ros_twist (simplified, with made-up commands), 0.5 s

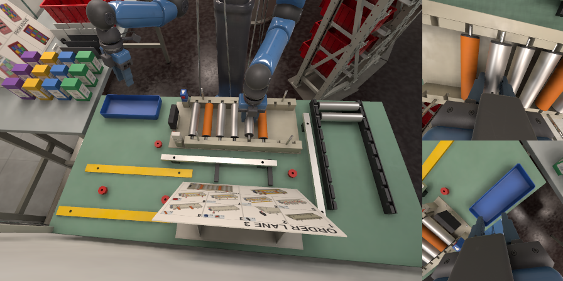R 365 -320 186, 19 -7 -98, -34 -94 0, 40. L 357 169 69, 0 0 -100, 19 -98 0, 35. Base. Camera 785 171 730, -40 -17 -90, -26 96 -6

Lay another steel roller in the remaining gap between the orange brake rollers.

right_twist: {linear: {x: 0.000, y: 0.000, z: 0.000}, angular: {x: 0.00, y: 0.00, z: 0.00}}
right_gripper: {position: 0.040}
left_twist: {linear: {x: 0.000, y: 0.002, z: -0.054}, angular: {x: 0.00, y: 0.00, z: 0.00}}
left_gripper: {position: 0.025}
cmd_vel: {linear: {x: 0.000, y: 0.000}, angular: {z: 0.000}}
